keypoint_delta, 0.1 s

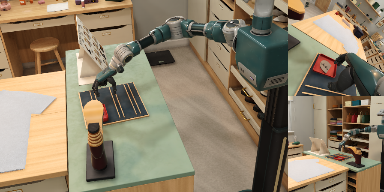R -246 992 1524, 0 100 -2, -100 0 -8, 63, tips 15 8 124, 24 85 126, 6 86 126, -10 40 66, -22 39 59. Base. Camera 1129, -3 56 83, 100 6 0

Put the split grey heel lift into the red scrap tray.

done
